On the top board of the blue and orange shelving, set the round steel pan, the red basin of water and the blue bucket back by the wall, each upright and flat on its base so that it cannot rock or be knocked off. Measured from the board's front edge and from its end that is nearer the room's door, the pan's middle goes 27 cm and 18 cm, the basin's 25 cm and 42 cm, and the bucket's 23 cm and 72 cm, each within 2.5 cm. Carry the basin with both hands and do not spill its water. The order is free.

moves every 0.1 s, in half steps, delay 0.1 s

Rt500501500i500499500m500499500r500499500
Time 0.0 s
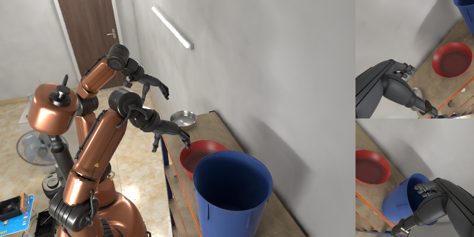C536 R488637401500600500596500530081t513490603i518589604m503590605r489590602e428644352 L471638468499600500404499471080t513510603i518411604m503411605r489410602e394644478

R503502495501500498500t500512501i500488501m500488500r500488500
R511506485501500494500t500512501i500486501
R523512472504502484500t500514500i500487500m500488500r500489500
R535518455508502477500t500512500i500489500m500488500r500489500
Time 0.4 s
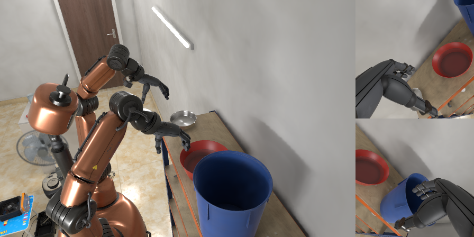C536 R490638399503600501595496530064t513501605i518576605m503579605r489579602e426645351 L471638469499600500404499471080t513510603i518411604m503411605r489410602e394644478

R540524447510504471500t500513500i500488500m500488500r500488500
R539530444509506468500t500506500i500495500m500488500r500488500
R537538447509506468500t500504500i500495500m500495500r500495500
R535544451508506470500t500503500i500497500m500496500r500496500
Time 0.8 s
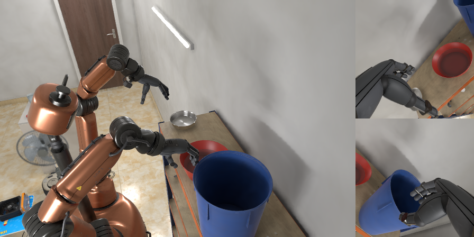C536 R499644388525597507593474525039t513513604i518565605m503564605r490565602e413647342 L471638468499600500404499471080t513510603i518411604m503411605r489410602e394644478

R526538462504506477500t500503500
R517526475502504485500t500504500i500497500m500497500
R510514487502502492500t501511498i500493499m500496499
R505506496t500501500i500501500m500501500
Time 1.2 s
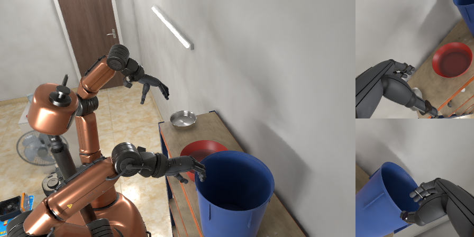C536 R505651380539592509589460521032t513517604i518561605m503561605r490563602e403651337 L471638468499600500404499471080t513510603i518411604m503411605r489410602e394644478

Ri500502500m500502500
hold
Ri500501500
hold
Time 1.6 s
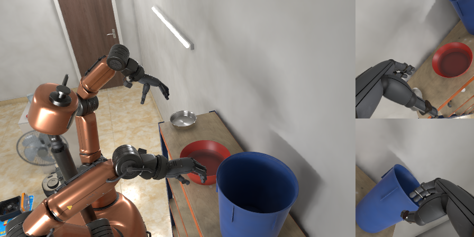C536 R505652380540591509589459521032t513517604i518562605m503562605r490562602e403651337 L471638468499600500404499471080t513510603i518411604m503411605r489410602e394644478

Rt500499500
hold
R510498499
R526496499
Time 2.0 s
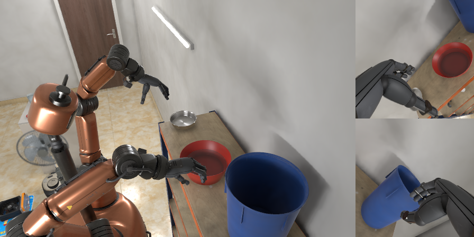C536 R505651380539591509589459521033t512517604i518562605m503562605r490562602e403651337 L471638468499600500404499471080t513510603i518411604m503411605r489410602e394644478

R546494496500502500500
R563494495500504500500
R570496494
R569502496498504499500
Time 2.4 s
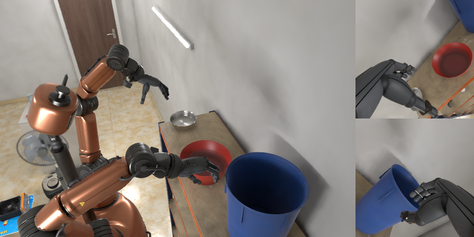C536 R516650379539592509589460519033t512517604i518562605m503562605r490562602e410649340 L471638468499600500404499471080t513510603i518411604m503411605r489410602e394644478

R557520498
R540540498
R522556498
R509564500
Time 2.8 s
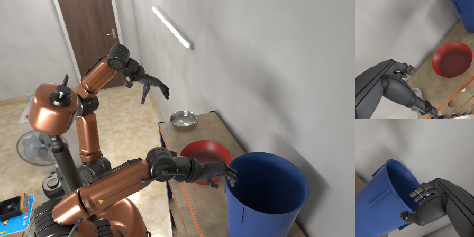C536 R527657379540592507590460518033t512517604i518562605m503562605r490562602e418647343 L471638469499600500404499471080t513510603i518411604m503411605r489410602e394644478

R504558500
R504548500
R503534502
R502520501
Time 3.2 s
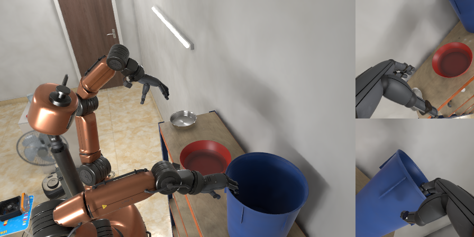C536 R529668379540591508590459518033t512517604i518562605m503562605r490563602e417647343 L471638468499600500404499471080t513510603i518411604m503411605r489410602e394644478

R500508500
hold
hold
Rt500505500m500495500r500494500
hold
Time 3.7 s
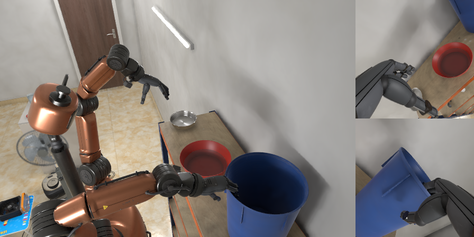C536 R529670379540591508590459518033t512517604i518562605m503562605r490562602e416647343 L471638468499600500404499471080t513510603i518411604m503411605r489410602e394644478

Rt500505500m500495500r500499500
Rt500504500m500495500
Rt500504500m500495500
Rt500504500m500495500
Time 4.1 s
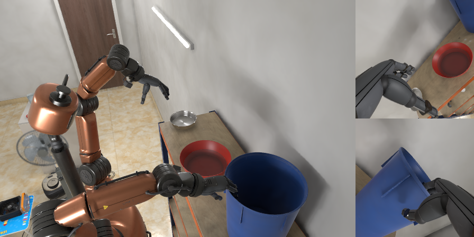C536 R529670379540591508590459518024t513522604i518562605m503556605r489560603e416647343 L471638468499600500404499471080t513510603i518411604m503411605r489410602e394644478

Rt500504500m500500499
Rt500504500
Rt500504500m500501500
Rt500504500
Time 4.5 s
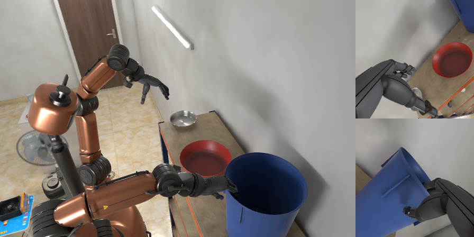C536 R529670379540591508590459518019t513527604i518562605m503555605r489560603e416647343 L471638468499600500404499471080t513510603i518411604m503411605r489410602e394644478

Rt500504500m500501500
R500500500t500504500
Rt500504500
Rt500504500
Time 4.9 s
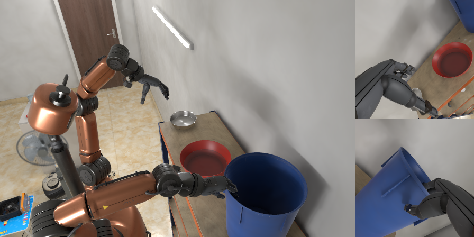C536 R529670379540591508590459518015t513532605i518562605m503556605r489560603e416647343 L471638468499600500404499471080t513510603i518411604m503411605r489410602e394644478

Rt500504500
Rt500504498i500496500m500498500r500498499
Rt501515493i500489498m500494499r500497499
Rt499500500i500495500m500496500r500495500
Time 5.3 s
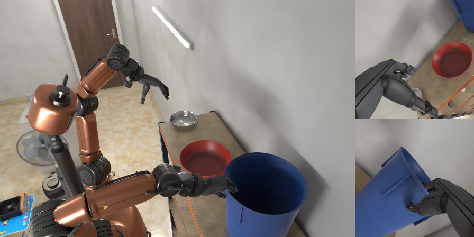C536 R529670379540591508590459518009t513537604i518561605m503555605r490560602e416647343 L471638468499600500404499471080t513510603i518411604m503411605r489410602e394644478

Ri500497500m500501500
Rt501502499i500497500m500498499r500494500
Rt503518490i499489496m500494497r500494499
Rt505530480i499482492m501488495r500494498
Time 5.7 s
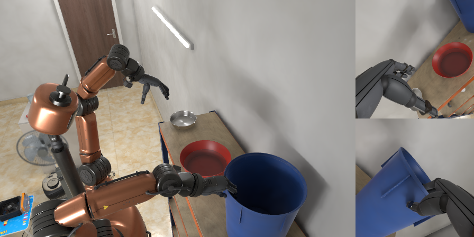C536 R529670379540591508590459518001t513540603i518554605m503553604r489555602e416647343 L471638468499600500404499471080t513510603i518411604m503411605r489410602e394644478

Rt504524485i499485494m501491497r501494498
R500492500t504525483i500484494m500491497r501493498
R500486500r501494498
R498476499m500491496
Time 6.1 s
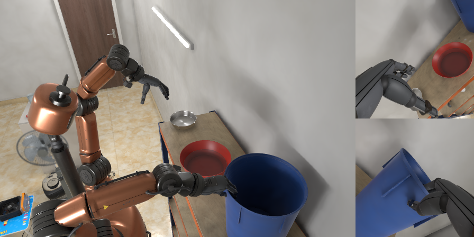C536 R529670379540592507590460518000t514542602i517552604m503550604r490553602e417647343 L471638468499600500404499471080t513510603i518411604m503411605r489410602e394644478

R498468499
R497472501501500498500
R499480502
R497486501
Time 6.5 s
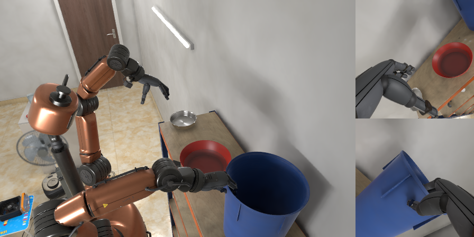C536 R529665379539592508590460518000t514542602i517552604m503549604r490552602e417647343 L471638468499600500404499471080t513510603i518411604m503411605r489410602e394644478

hold
R498496499500500496500
hold
hold
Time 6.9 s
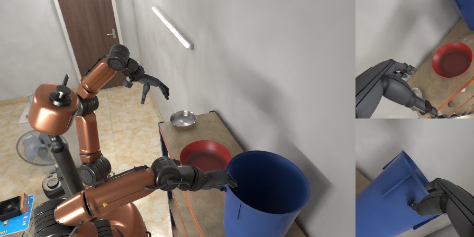C536 R529664379539592508590460518000t514541602i517552604m503549604r490552602e418647343 L471638468499600500404499471080t513510603i518411604m503411605r489410602e394644478

hold
hold
R497494501t502526483r500497499
hold
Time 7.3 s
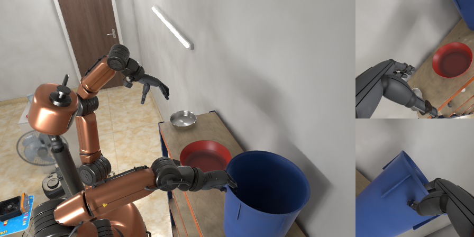C536 R529664379539592508590460518000t514541602i517552604m503549604r490552602e417647343 L471638468499600500404499471080t513510603i518411604m503411605r489410602e394644478

hold
R499496502
R503496506
R510494515500498496500
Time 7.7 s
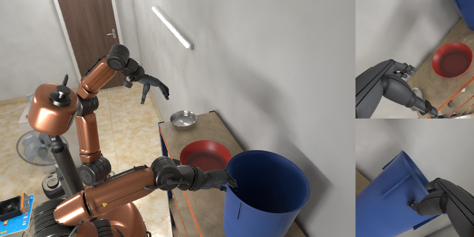C536 R529664379539592508590460518000t514541602i517552604m503549604r490552602e417647343 L471638468499600500404499471080t513510603i518411604m503411605r489410602e394644478

R518492529500494496500
R527492541500492496500
R530506540501492498500
R525520533501492498500
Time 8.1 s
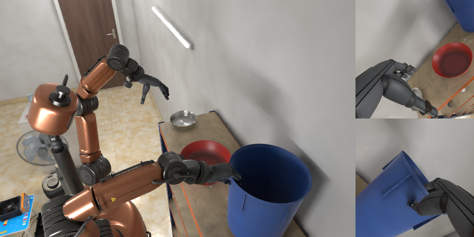C536 R534663386540591510589459522000t514541602i517552604m503549604r490552602e422646345 L471638468499600500404499471080t513510603i518411604m503411605r489410602e394644478

R513528517
R502526504
R497520498
R497514498t501525484r500496499
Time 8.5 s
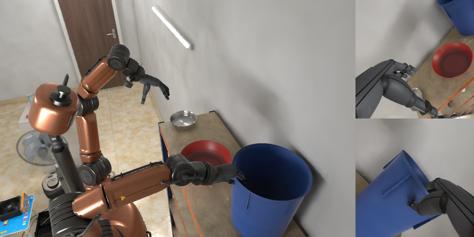C536 R536669389539591511588459524000t514542602i517552604m503550604r490552602e426646347 L471638468499600500404499471080t513510603i518411604m503411605r489410602e394644478

hold
hold
R502502501499500502500t501519489i500488495m501494497r500497499
R500500500t500507497i500496499m500498499r500499500
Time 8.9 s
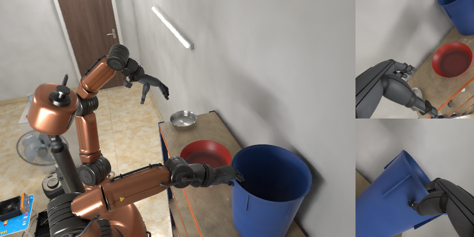C536 R536670389540591511588459524000t513542602i517552604m503550604r489552602e425646346 L471638468499600500404499471080t513510603i518411604m503411605r489410602e394644478

Rt500499500i500501500m500501500r500501500
R500500500t500497500i500503500m500503500r500503500
Rt500495500i500505500m500505500r500505500
Rt499481501i500512500m500511500r500510500
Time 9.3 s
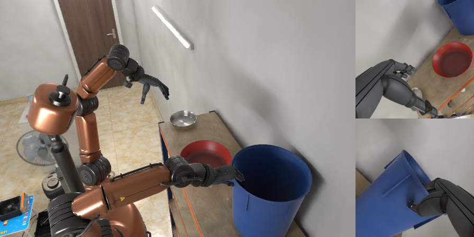C536 R536670389539591511588459525002t514539602i518555604m503552604r489554602e426646347 L471638468499600500404499471080t513510603i518411604m503411605r489410602e394644478

Rt499480502i500509501m500507501r500505500
R500498500t499486502i500502501m500503501
Rt500494501i500496501
hold
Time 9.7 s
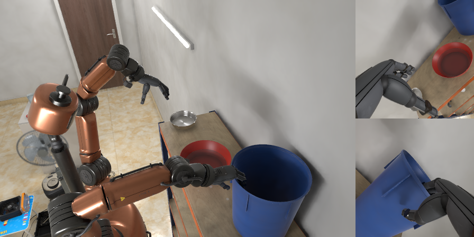C536 R536670389539591511588459524029t512520604i518563606m503560605r489561602e426646347 L471638468499600500404499471080t513510603i518411604m503411605r489410602e394644478

Rt500497500i500499500m500502500r500502500 Lt500495501i500505501m500506500r500506500
R498490499 L508504502500506500500t500489501i500512501m500512500r500512500
R498478499 L522510506501512503500t500488501i500513501m500512500r500512500
R496460500i500501500 L541518512502520504500t500488500i500511500m500512500r500512500
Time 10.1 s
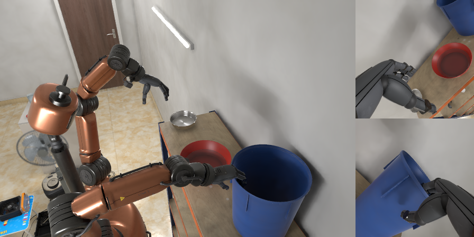C536 R536669389539591511588459524031t512518604i518561606m503561605r489562602e426646347 L472639469499600501404499474070t513502605i518420606m503419605r489419602e394644478

R494444499498496499500 L557526514502530504500t500489500i500511500m500512500r500512500
R493430501497492498500 L565530516502536504500t500489500i500510500m500512500r500512500
R492428502495486497500 L565532516503538502500t500497500i500503500m500504500r500505500
R489448512493478496500 L563534515505538499500t500490499i500504499m500502499r500505500
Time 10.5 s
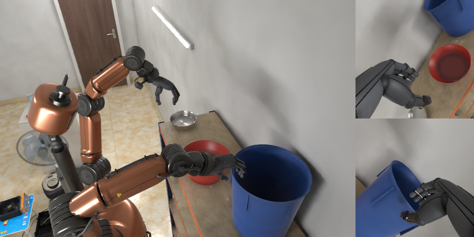C536 R535656389540591511586459529032t512517604i518561606m503562605r489562602e427646347 L484644472496600503400496496043t513489605i518434606m503434605r490433602e400644478

R484474523491474495500 L558534515505538496500t500497500i500505500m500504500r500504500
R483494530493472496500 L554534515506538494500t500496500
R483506534493470496500 L551532515507538492500t500492499i500505500m500503500
R485514535492470498500 L547534515505536491500t502477494i500512497m500506498
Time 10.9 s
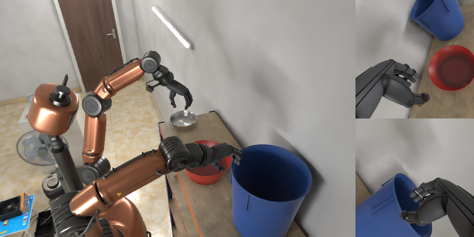C536 R532651394540591514578458547032t512517604i518561606m503562605r489562602e428646347 L497652475500600508403498524034t513484604i518438606m503437605r490437602e408646479

R486516536492472498500 L543534513504536489500t500501500i500499500m500501500
R485520538492472498500 L537534512506536485500
R485524538493472496500 L533532512507534483500t499511502i500494501
R484526537492472493500 L528534511505534482500
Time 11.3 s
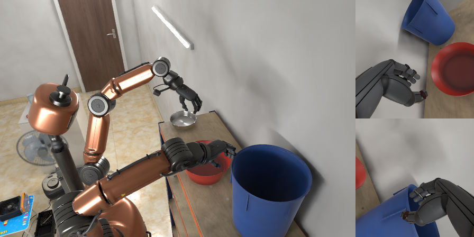C536 R529655402539591516565460565032t512517604i518561606m503562605r489562602e429646348 L506660478512599510413505549029t513481604i518439605m503439605r490438602e412647481

R484528537491472492500 L525538509506534481500
R486534536491472492500 L522540510506532478500
R487538534492472491500 L519542511506532478500
R488540533491474488500 L516544512506532478500
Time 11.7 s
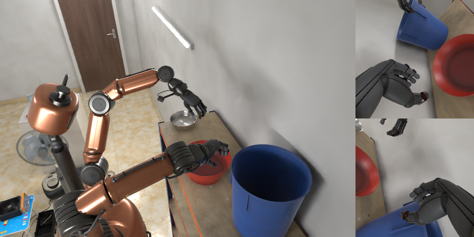C536 R526662410541589519547462579032t512517604i518561606m503562605r489562602e430646348 L512668481529595509429515569031t513482604i518439605m503439605r490438602e411648485

R487544532491476488500 L512546511504530477500
R487550532490476485500 L510548510504530477500
R488554530490476485500 L508548509505530475500
R489558531491476483500 L508550509505530475500
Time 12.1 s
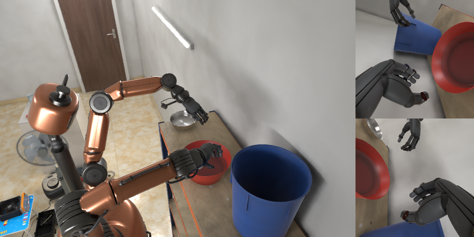C536 R523672417546586520528464589032t512517604i518561606m503562605r489562602e430646348 L515678483546589504450522584031t513482604i518439605m503439605r490438602e410650488

R490564529491476483500 L507552511505530475500
R490568529491476483500 L506552510503530474500
R490570529491478483500 L503552511502530476500
R493564524493480484500 L501550510504528477500
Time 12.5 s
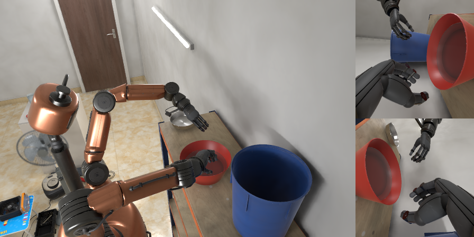C536 R521686424553582523508468595032t512517604i518561606m503562605r489562602e432646349 L517689485561579494474528593031t513482604i518439605m503439605r490438602e411652493

R494554519494484487500 L501546510503524479500
R496538511496490491500 L501534507503518483500
R497524505499494495500 L501520503501512489500
L498508499
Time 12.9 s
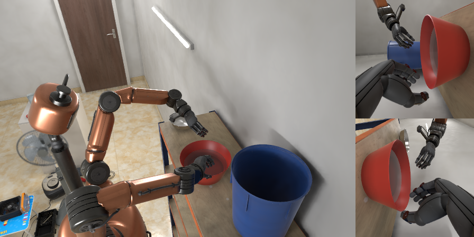C536 R520697427557578525496472596032t512517604i518561606m503562605r489562602e435646352 L518697486570570485493528596031t513482604i518439605m503439605r490438602e414656498

R498502499498498499500
hold
hold
R500508504 L498508499
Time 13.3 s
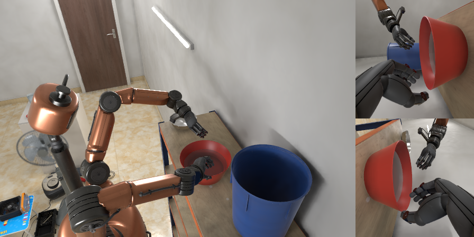C536 R520698427557578525495473596032t512517604i518561606m503562605r489562602e436646352 L517698486571569484495528596031t513482604i518439605m503439605r490438602e414656499

R500520509 L499520497502502501500
R499536513 L499536493
R500548516 L500548488
R498550515 L501550487
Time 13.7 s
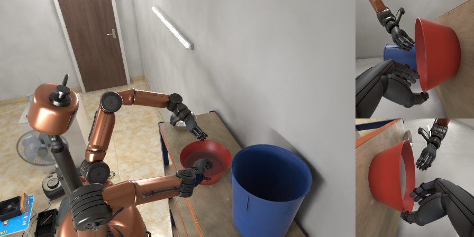C536 R520703429557578525495473596032t512517604i518561606m503562605r489562602e437646353 L517704485570569484496527596031t513482604i518439605m503439605r490438602e415657499

R498542512 L500544488
R498530508502500501500 L499530493
R500518504 L499516495
L498506496
